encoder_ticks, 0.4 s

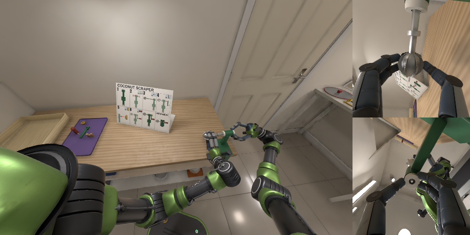R joints 20 36 52 109 -97 156, 610 -192 987, -38 92 0, -80 -33 -51, 22, tips 0 -20 146, 12 20 147, -12 19 146. L joints -55 11 105 -51 -97 62, 541 -50 982, 92 39 4, 4 1 -100, 43, tips 0 30 145, 12 -30 146, -12 -29 146. Torso joints 543. Base. Head 16 46. Camera 112 18 1550, 67 19 -72, 28 -96 0
2271,2454,2645,3286,949,3821,22,0,-20,146,12,20,147,-12,19,146,1423,2178,3247,1468,944,2755,43,0,30,145,12,-30,146,-12,-29,146,543,0,0,2048,2231,2571

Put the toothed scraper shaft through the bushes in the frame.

2268,2449,2654,3286,952,3824,8,0,-8,141,12,10,143,-12,11,144,1415,2222,3189,1468,949,2771,28,0,5,136,12,-8,140,-12,-8,140,543,0,0,2048,2230,2570
